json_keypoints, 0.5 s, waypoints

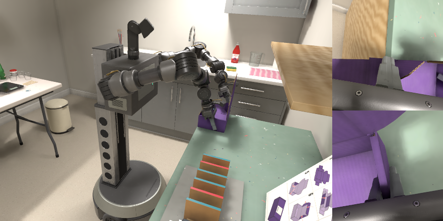R 557 -10 883, 41 -1 -91, 0 -100 1, 9. L 602 274 899, 47 -50 -73, -13 -85 50, 0. Base. Camera 651 -1079 1491, -30 84 -45, 93 36 5
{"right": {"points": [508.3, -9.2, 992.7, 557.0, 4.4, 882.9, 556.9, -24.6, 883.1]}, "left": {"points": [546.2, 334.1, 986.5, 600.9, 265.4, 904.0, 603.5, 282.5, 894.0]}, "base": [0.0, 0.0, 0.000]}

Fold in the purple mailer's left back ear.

{"right": {"points": [507.6, -8.5, 988.2, 557.1, 0.1, 878.7, 556.9, -19.9, 878.9]}, "left": {"points": [496.5, 272.0, 989.0, 559.0, 211.8, 905.5, 561.5, 229.8, 896.9]}}
